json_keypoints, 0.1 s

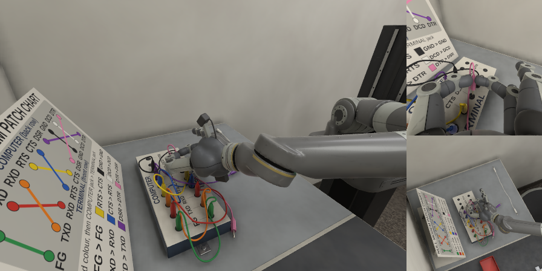R 692 6 907, 52 -78 -36, -83 -56 3, 2, tips 0 -15 158, 30 98 175, 0 11 161, -30 95 176. Base. Camera 766 480 1213, -26 -85 -46, -96 29 1
{"arm": {"points": [629.8, 99.5, 950.0, 701.0, 12.3, 907.0, 682.5, -0.3, 907.7], "thumb": [0.0, -15.0, 158.0], "index": [30.3, 97.6, 175.4], "middle": [0.0, 10.7, 161.0], "ring": [-30.3, 94.8, 176.0]}, "base": [0.0, 0.0, 0.000]}

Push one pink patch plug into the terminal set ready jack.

{"arm": {"points": [630.3, 99.5, 947.5, 700.6, 11.8, 904.3, 684.1, 0.5, 905.0], "thumb": [0.0, -3.8, 150.9], "index": [30.3, 97.1, 175.7], "middle": [0.0, -7.9, 149.4], "ring": [-30.3, 95.2, 175.8]}}
